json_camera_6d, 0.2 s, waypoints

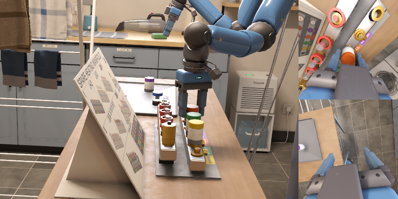R 81 -321 2179, -39 89 25, 2 -27 96, 94. L 122 36 1325, -5 96 27, 92 -6 40, 49. Base. Camera 1338, 5 -96 -27
{"right": {"position": [0.081, -0.321, 2.179], "rotation": [-0.922, -0.377, -0.089, 0.016, -0.265, 0.964], "gripper": 0.094}, "left": {"position": [0.122, 0.036, 1.325], "rotation": [-0.400, -0.264, 0.878, 0.915, -0.064, 0.398], "gripper": 0.049}, "base": [0.000, 0.000, 0.000]}

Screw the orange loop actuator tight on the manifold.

{"right": {"position": [0.081, -0.321, 2.179], "rotation": [-0.922, -0.377, -0.089, 0.016, -0.265, 0.964], "gripper": 0.094}, "left": {"position": [0.122, 0.036, 1.325], "rotation": [-0.775, -0.206, 0.598, 0.631, -0.177, 0.756], "gripper": 0.049}, "base": [0.000, 0.000, 0.000]}
